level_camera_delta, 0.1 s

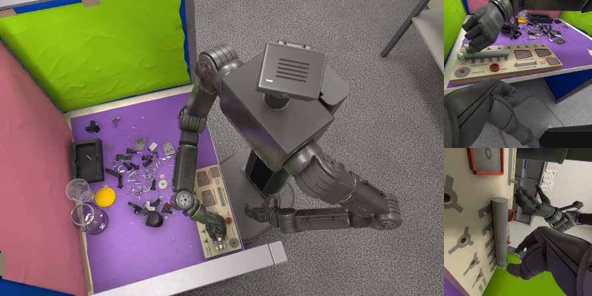R 40 1322 164, 23 54 -81, 97 -3 25, 11, tips 13 22 105, 13 56 105, 6 36 57, -9 34 50, -18 34 45. L 191 1344 303, 8 73 68, 88 -38 30, 81, tips 13 10 103, 18 -89 104, 3 -90 105, -11 -90 102, -24 -88 86. Base. Camera 1385, 4 93 36, 100 -4 0

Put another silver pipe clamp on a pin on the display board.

R500501500500500500489t500505499i501495499m500500501r500500500l500500500 L500500500 B500500500
